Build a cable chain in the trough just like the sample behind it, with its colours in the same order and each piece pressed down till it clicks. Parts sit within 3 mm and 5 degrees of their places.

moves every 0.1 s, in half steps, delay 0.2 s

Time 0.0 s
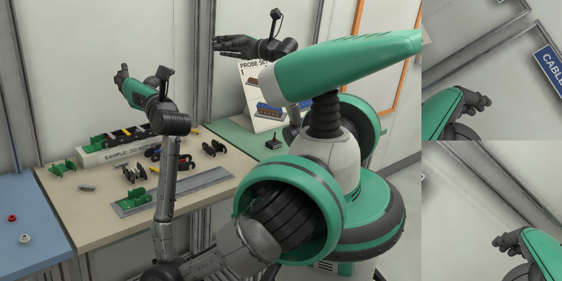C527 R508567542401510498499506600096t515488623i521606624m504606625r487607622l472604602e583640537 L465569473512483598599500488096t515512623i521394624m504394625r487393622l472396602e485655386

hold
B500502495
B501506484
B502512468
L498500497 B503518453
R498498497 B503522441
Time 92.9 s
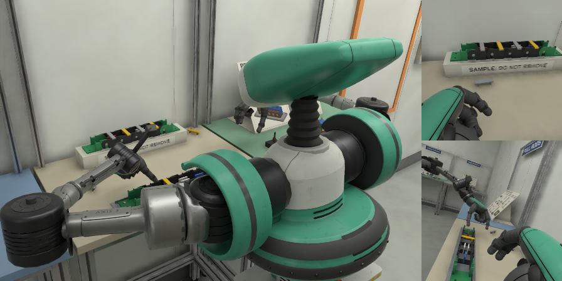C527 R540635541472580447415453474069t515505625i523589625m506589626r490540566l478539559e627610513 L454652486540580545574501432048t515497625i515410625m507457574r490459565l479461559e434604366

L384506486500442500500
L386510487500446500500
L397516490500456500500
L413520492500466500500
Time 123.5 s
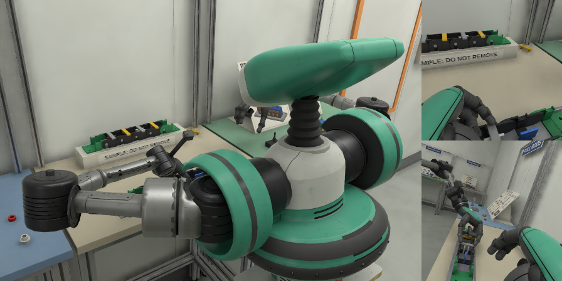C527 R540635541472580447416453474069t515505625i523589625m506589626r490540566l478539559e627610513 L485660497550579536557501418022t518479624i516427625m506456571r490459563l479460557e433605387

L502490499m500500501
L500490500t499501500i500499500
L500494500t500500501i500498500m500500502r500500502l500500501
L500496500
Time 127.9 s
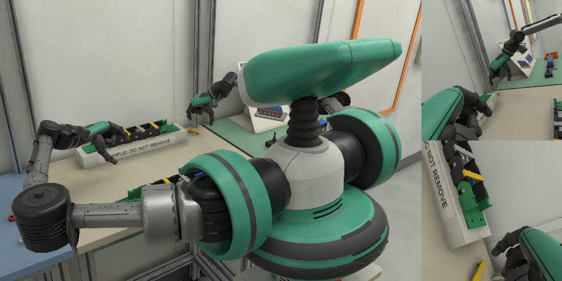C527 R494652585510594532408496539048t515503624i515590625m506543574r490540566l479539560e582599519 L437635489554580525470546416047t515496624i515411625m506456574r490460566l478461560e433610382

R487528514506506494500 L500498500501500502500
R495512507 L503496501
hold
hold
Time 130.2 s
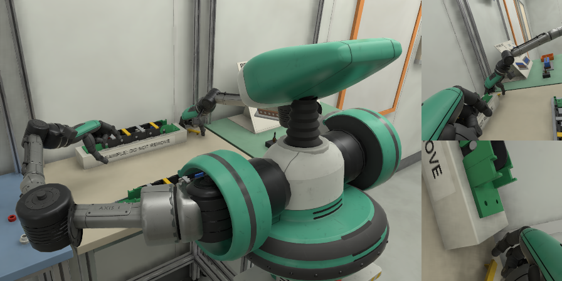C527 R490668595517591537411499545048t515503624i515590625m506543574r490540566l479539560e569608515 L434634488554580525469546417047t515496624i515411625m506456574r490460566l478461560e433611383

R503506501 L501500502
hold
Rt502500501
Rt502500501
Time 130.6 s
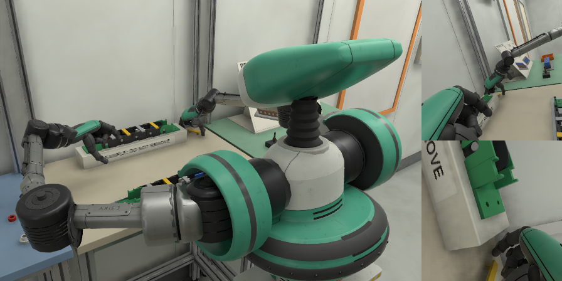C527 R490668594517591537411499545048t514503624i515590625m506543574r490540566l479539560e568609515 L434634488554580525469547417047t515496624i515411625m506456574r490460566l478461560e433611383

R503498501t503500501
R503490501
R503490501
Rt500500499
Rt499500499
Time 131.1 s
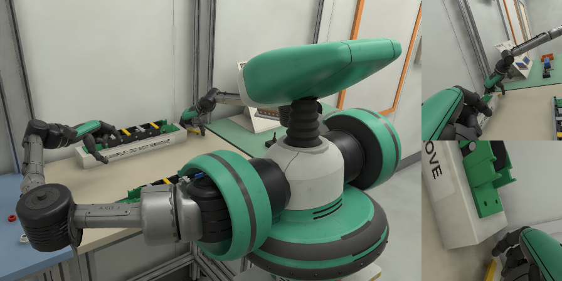C527 R491667594517591537411499545048t516503625i515590625m506543574r490540566l479539560e569608515 L434634489554580525469546417047t515496624i515411625m506456574r490460566l478461560e433611383

hold
Rt499502500i500496500
Rt500508500i500490500
Rt500513500i500487500
Rt500511500i500494500
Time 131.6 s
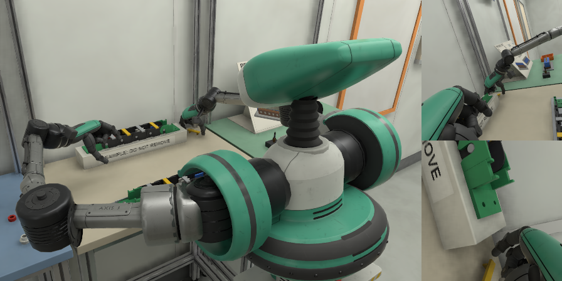C527 R490667594517591537411499545047t515504624i515589625m506543574r490540566l479539560e570608516 L434634488554580525469546417047t515496624i515411625m506456574r490460566l478461560e433611383

Rt500503500i500495500
Rm500500499r500500499l500500499
Rt500504500i500491500m500500497r500500497l500500498
Rt501508499i501492499l501500497
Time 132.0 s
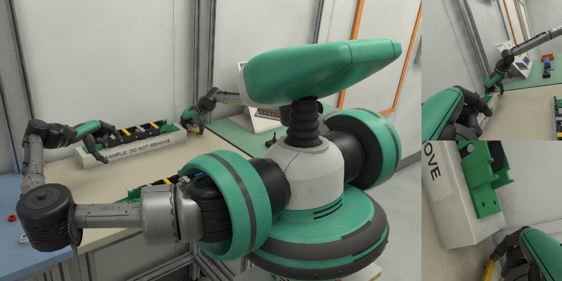C527 R490667594517591537411499545033t515513624i515579625m506543574r490540566l479539560e570608515 L434634488554580525469546417047t515496624i515411625m506456574r490460566l478461560e433611383

Rt501510499i501491499m500500497r500500497
Rt501511499m500500497r500500497l501500497
Rt500510499m500500497r500500497
Rm500500497r500500497l500500498
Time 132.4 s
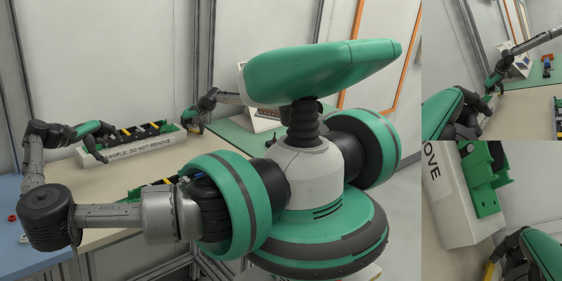C527 R490667594517591537411499545032t515513624i515577625m506543571r490540563l479539557e570608516 L434634488554580525469546417047t515496624i515411625m506456574r490460566l478461560e433611383

Rm500500497r500500497l500500498
R499496498
R500476496m500500497r500501498l500501498
R501452490
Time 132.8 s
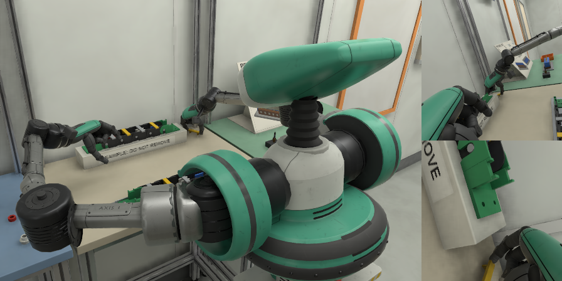C527 R490667594517591537411499545032t515513624i515577625m506543567r490540559l479540554e570608516 L434634488554580525469546417047t515496624i515411625m506456574r490460566l478461560e433611383

R504436470498504501500e534454511
R507436443497508502500i501491499m500501498r499501499l500501499e551446512
R511444418498512504500e558444513
R511456399498514504500e558452508
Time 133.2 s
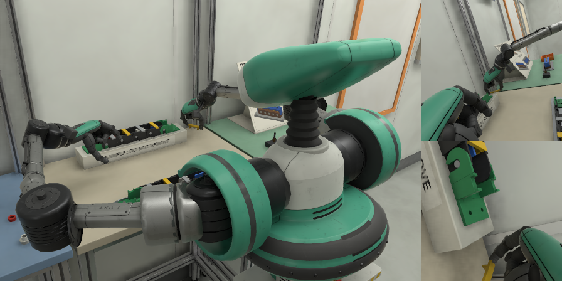C527 R491657590517592537411498546032t515513624i515577625m506544564r490541558l479541552e577599518 L434634489554580525469546417047t515496624i515411625m506456574r490460566l478461560e433611383

R510466388498518504500m500501500r500501499e548460503
R511474386499520505500e535470501
R510480384499520505500e524472498
R511486383497522506500e514476497
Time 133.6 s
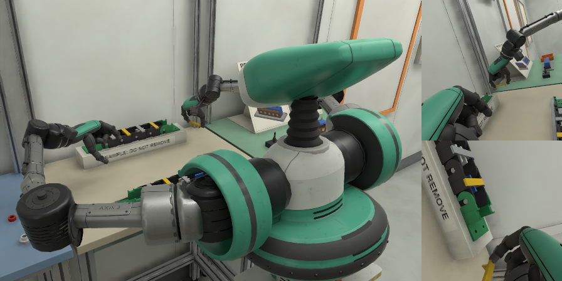C527 R492648572517592535416495554033t515513624i515577625m506545563r490542557l478541552e586592519 L434634488554580525469546417047t515496624i515411625m506456574r490460566l478461560e433611383

R510490381497522506500e500478496
R511494383499522505500
R511498383499522503500
R510500384500522504500
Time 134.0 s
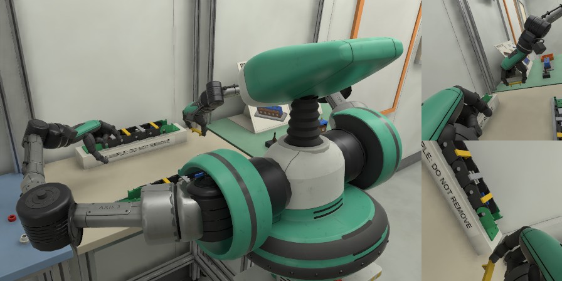C527 R495645544516594531427490568033t515513624i515577625m506545563r490542556l478541551e589586518 L434634488554580525469546417047t515496624i515411625m506456574r490460566l478461560e433611383

R509506382500520504500e458490492
R511514386499518503500e453492490
R509526403499514503500e450500489
R506538423498510501500
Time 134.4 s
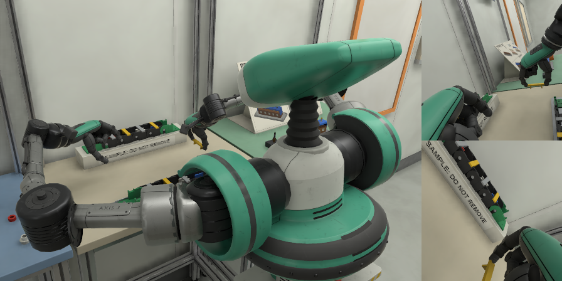C527 R497645520517594530438487577033t515513624i515577625m506545563r490542556l478541551e582584516 L434634488554580525469546417047t515496624i515411625m506456574r490460566l478461560e433611383

R503544452498506501500
R501540478500504500500
R501526495
R501510497
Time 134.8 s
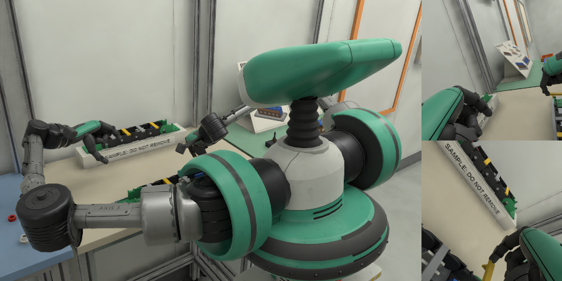C527 R498652507517594528443486581033t515513624i515577625m506545563r490542556l478541551e576587515 L434634488554580525469546417047t515496624i515411625m506456574r490460566l478461560e433611383

hold
hold
R498504497
R495508496
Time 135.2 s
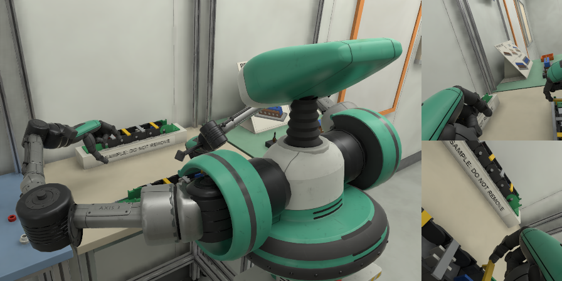C527 R498655506517594528444486582033t515513624i515577625m506545563r490542556l478541551e574588515 L434634488554580525469546417047t515496624i515411625m506456574r490460566l478461560e433611383

R496512498
R499512498498500501500
R502508496
R504502495496500505500t501509500i500491499r500501499
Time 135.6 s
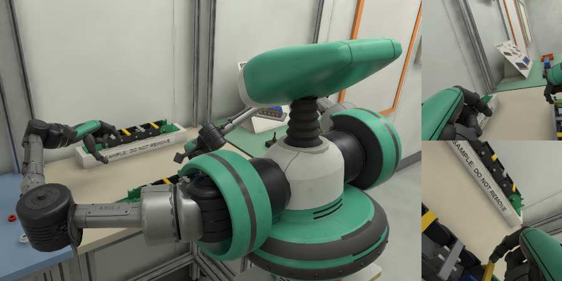C527 R497657505517595528444486582033t515513624i515577625m506545563r490542556l478541551e573590515 L434634488554580525469546417047t515496624i515411625m506456574r490460566l478461560e433611383

R503502498484500509500
R503502501475498512500
R501504502476498507500e533506509
R499508503483498498500
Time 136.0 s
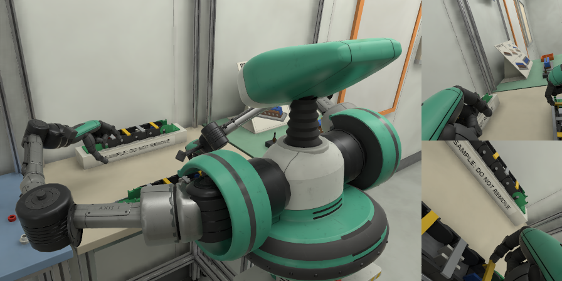C527 R497658505512598518444491582033t515514625i514579625m506545563r490543556l478541551e578592517 L434634489554580525469547417047t515496624i515411625m506456574r490460566l478461560e433611383

R500506504491498496500
R502504503498500497500
R501502502508500486500
R497504499517500477500
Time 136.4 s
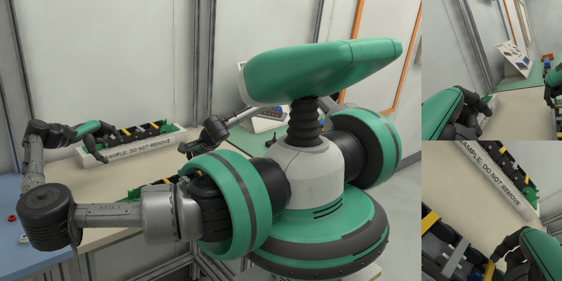C527 R497659505513599511443498582033t516514625i515579625m506545563r490543556l478541551e580592518 L434634488554580525469546417047t515496624i515411625m506456574r490460566l478461560e433611383

R495506496521500472500
R494510494519500473500
R496512498512500481500
R499514498
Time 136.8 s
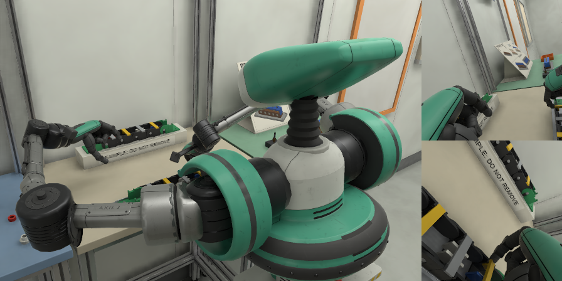C527 R497660505530593523443498582033t515514625i515578625m506545563r490543556l478541551e569590514 L434634488554580525469546417047t515496624i515411625m506456574r490460566l478461560e433611383

hold
hold
hold
R502502499
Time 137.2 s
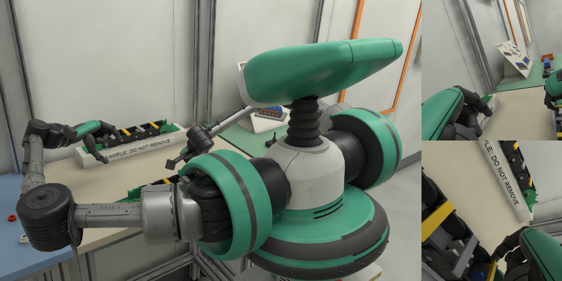C527 R497661505533591525443498582033t514514625i514578625m506545563r490543556l478541551e566591513 L434634488554580525469546417047t515496624i515411625m506456574r490460566l478461560e433611383

R502500499
R501498502
R500496500
R502496499
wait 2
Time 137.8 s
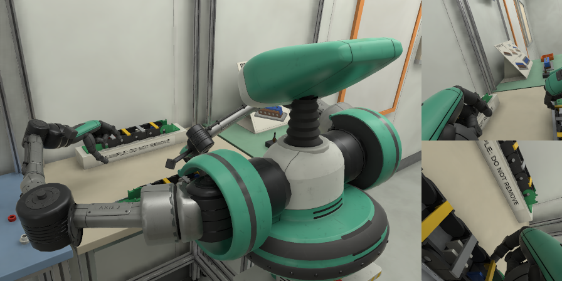C527 R497660505533591525443498582033t516514625i514578625m506545563r490543556l478541551e567591513 L434634489554580525469546417047t515496624i515411625m506456574r490460566l478461560e433611383

hold
R500500500t500504500i501495500
R500502500t499500500i500499500
Rt500499500i500501500e499492498
R502502499t501499500i500502500
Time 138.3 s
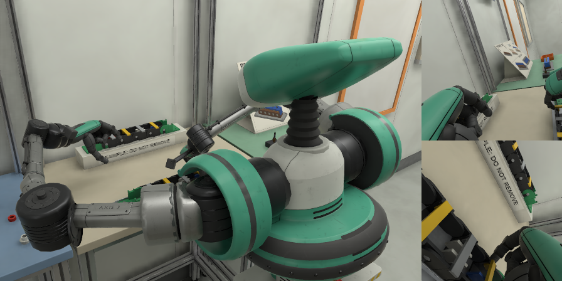C527 R497661505533591525443498582034t516513625i515578626m506545563r490543556l478541551e567591513 L434634488554580525469546417047t515496624i515411625m506456574r490460566l478461560e433611383

Rt501498500i500502500
Rt500497500i500503500
Rt499492500i500508500m500499504r500499504l500499502
Rt499494500m500500506l500498505
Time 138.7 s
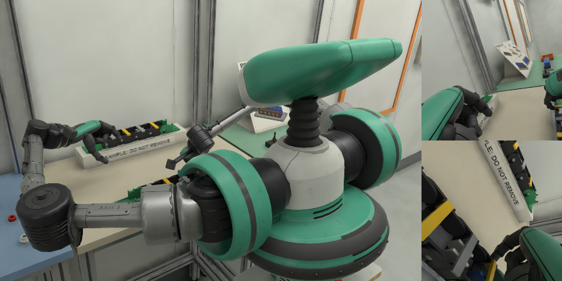C527 R497661505533591525443498582037t516511625i515581626m506545563r490543556l478541551e567590513 L434634488554580525469546417047t515496624i515411625m506456574r490460566l478461560e433611383

R500498500t499499500i500502500m500500506r500497504l500499504
R504480502t500498500i501503500m500500506r500499505
R509458508501498502500m500499505r500499505l501500502
R529446523500490512500r500500504
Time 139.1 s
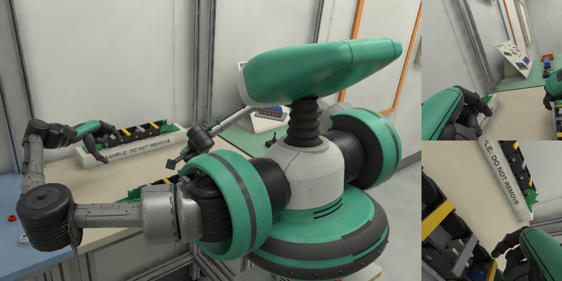C527 R497661505533591525443499582045t515506625i515587626m506545569r490540561l478540556e567589513 L434634488554580525469546417047t515496624i515411625m506456574r490460566l478461560e433611383

R549446537496480525500i500501500m500499502l500500502
R564450548493472536500r500500501l500500502
R571458552490466543500r500500501e702514511
R570466550486462545500
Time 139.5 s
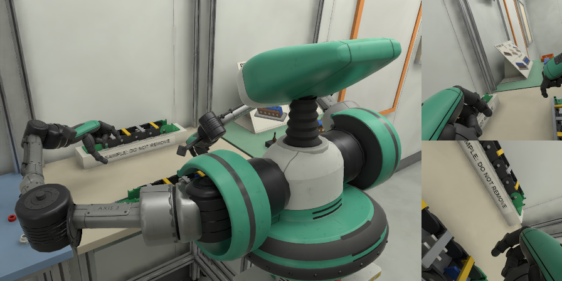C527 R503650511519595526435492576048t515504625i515590626m506543574r490540565l478540558e591586518 L434634488554580525469547417047t515496624i515411625m506456574r490460566l478461560e433611383

R563470547484460544500l501499501
R562474548481460543500
R563476549481462543500
R555480547482468538500
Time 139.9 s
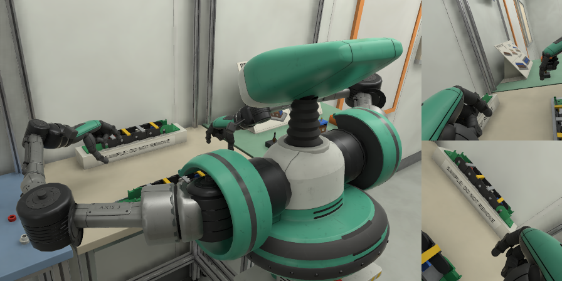C527 R516643521483597517422476558048t515504625i515590626m506543574r490540566l479539560e633596510 L434634489554580525469547417047t515496624i515411625m506456574r490460566l478461560e433611383

R544484541482476529500
R537488536483480523500
R537488536485480522500
R541488539486482520500
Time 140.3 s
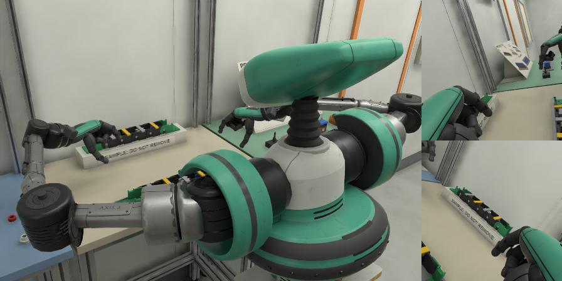C527 R526639529458591498418463544048t515504625i515590626m506543574r490540566l479539560e649603498 L434634488554580525469547417047t515496624i515411625m506456574r490460566l478461560e433611383

R542486541485482518500
R540486537487482517500
R538484534491486512500
R530486524495492507500
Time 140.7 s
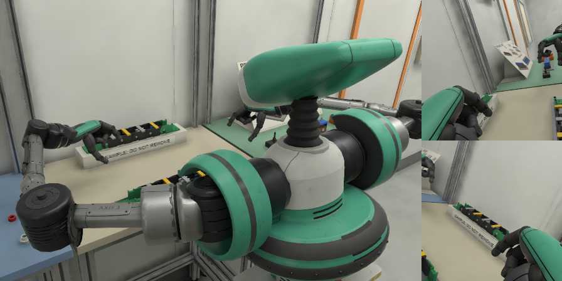C527 R534636536448583483418456537048t515504625i515590626m506543574r490540566l479539560e652604495 L434634488554580525469546417047t515496624i515411625m506456574r490460566l478461560e433611383

R516492512
hold
hold
hold
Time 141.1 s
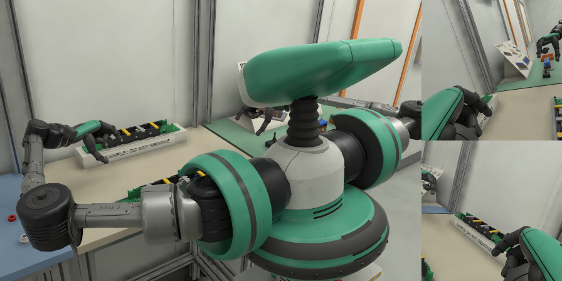C527 R539634541445580477419453535048t515504625i515590626m506543574r490540566l479539560e652604494 L434634488554580525469546417047t515496624i515411625m506456574r490460566l478461560e433611383

hold
hold
R499500498
hold
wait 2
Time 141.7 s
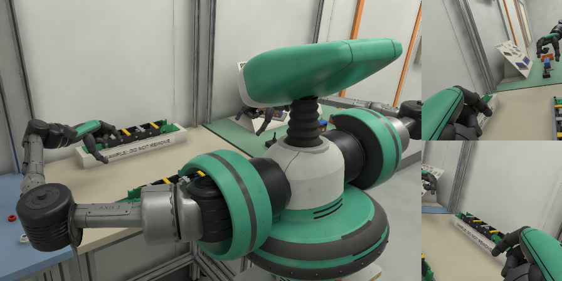C527 R539634540445580477418454535048t515504625i515590626m506543574r490540566l479539560e652604494 L434634488554580525469546417047t515496624i515411625m506456574r490460566l478461560e433611383

R485504486499504498500t500501500i500497500
R468508472494508494500t500507500i500491500
R451514459490514490500t500509500i500489500
R443518452488518486500t500508500i500489500
R438518448485520486500t500508500i500489500
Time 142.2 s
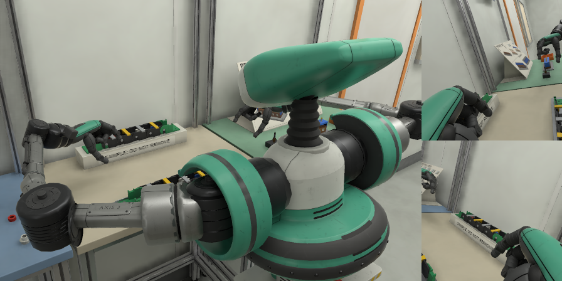C527 R536635538446581477419456538044t515506625i515586626m506543574r490540566l479539560e652604495 L434634489554580525469546417047t515496624i515411625m506456574r490460566l478461560e433611383

R440516447482524485500t500508500i500495500
R440518447480526486500t500508499i500494499e461478536
R438520448479528487500t500500499e450472542
R435522447476530486500t500508498i501486497m500500498r500500498l500500499e439478546
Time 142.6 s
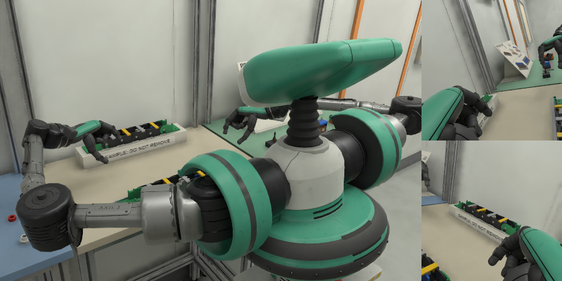C527 R523639527451584476421469553026t515517625i515573626m506543574r490540566l479539560e647603500 L434634488554580525469546417047t515496624i515411625m506456574r490460566l478461560e433611383

R433528444474530487500t500504500i500499500m500501500r499500500l500501500e427490549
R429526444474530492500m500500501r500500501
R436528449478524494500t500505499i500497500m500500501r500501500l500500499
R450532457484518496500t501514496i502485496m500500497r500500497l500500497
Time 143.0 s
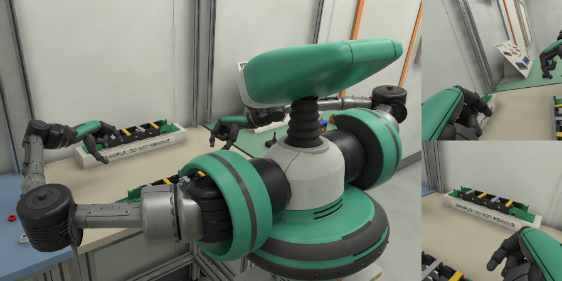C527 R508645514454584470434489574016t515524624i516566624m506544574r490540566l479539559e629598512 L434634488554580525469546417047t515496624i515411625m506456574r490460566l478461560e433611383

R467532470492512498500t500502500i500499500m499500500r500500499l500499500
R481530483495506499500t500494502i499509502m500500501r500500501l500500501
R493518492t499492502
R499506498500500500500i499505501
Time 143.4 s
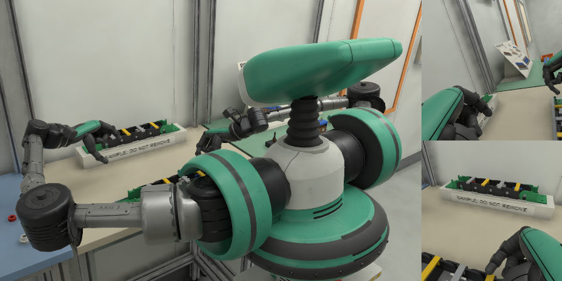C527 R498652506452582468442499582007t516531623i516561624m506543573r490540565l479539558e618600517 L434634488554580525469546417047t515496624i515411625m506456574r490460566l478461560e433611383

hold
hold
hold
hold
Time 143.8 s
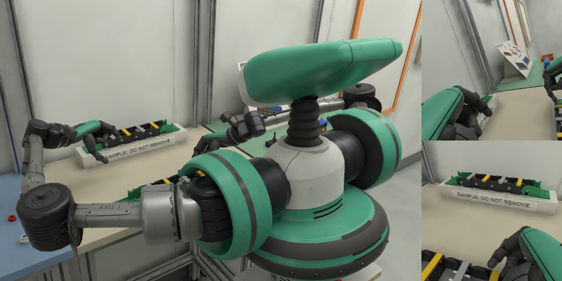C527 R498653505453582467443499582017t515525624i515569625m507544574r490540566l478539559e618600517 L434634488554580525469546417047t515496624i515411625m506456574r490460566l478461560e433611383

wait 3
R504506502
R506514506
R506518506
R504514502
R500510500
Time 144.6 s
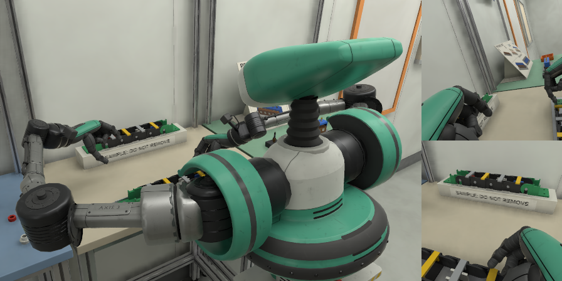C527 R499656506453582467443499582017t515525624i515569625m507544574r490540566l478539559e619602517 L434634488554580525469546417047t515496624i515411625m506456574r490460566l478461560e433611383

R500508500
R503506501
hold
R503502501
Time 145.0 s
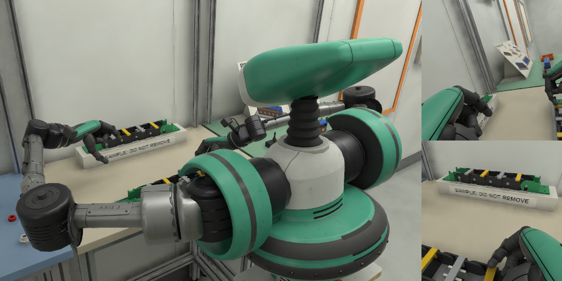C527 R499657506453582467443499582017t515525624i515569625m507544574r490540566l478539559e619602517 L434634488554580525469546417047t515496624i515411625m506456574r490460566l478461560e433611383

R503504501
R501506502t500499501
R500508500
R500512500
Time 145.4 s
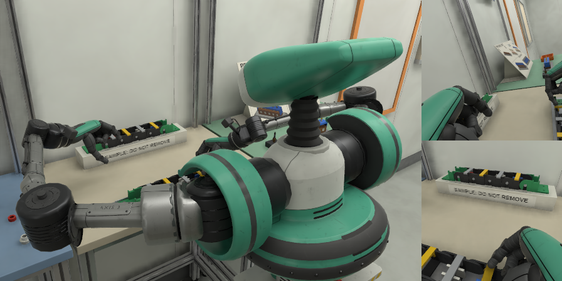C527 R499658507452582467443499582016t516525624i515569625m507543574r490540566l478539559e619603517 L434634488554580525469546417047t515496624i515411625m506456574r490460566l478461560e433611383

R499514498t498499500
hold
R496512498t496499500
hold
hold
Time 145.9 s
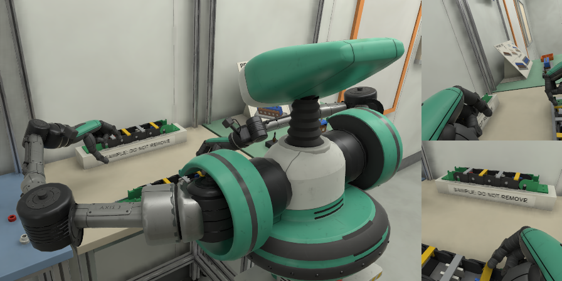C527 R499658507452582467443499582016t517525624i515569625m507544574r490540566l478539559e619603516 L434634488554580525469546417047t515496624i515411625m506456574r490460566l478461560e433611383

R498504497t495499500e494494501
R498498497
R496492498t495498500
R496490498t496498500
R494490494t500499500
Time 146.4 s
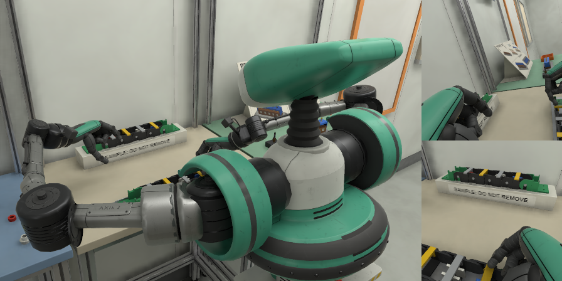C527 R499657507453582467443500582017t513524624i515569625m507544574r490540566l478539559e619602517 L434634488554580525469546417047t515496624i515411625m506456574r490460566l478461560e433611383

R492494493t502500500
R493498495t503501500
R494500497
hold
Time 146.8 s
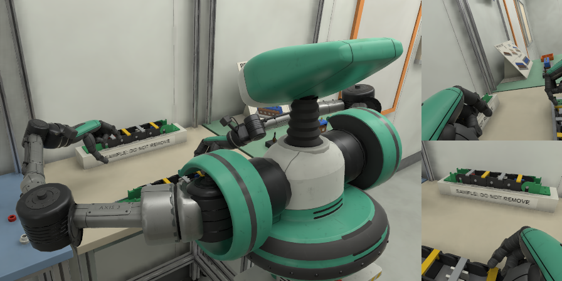C527 R498656505453582467443499582018t514524624i515569625m507544574r490540566l478539559e617601517 L434634488554580525469546417047t515496624i515411625m506456574r490460566l478461560e433611383

R500500500
hold
hold
R499502498
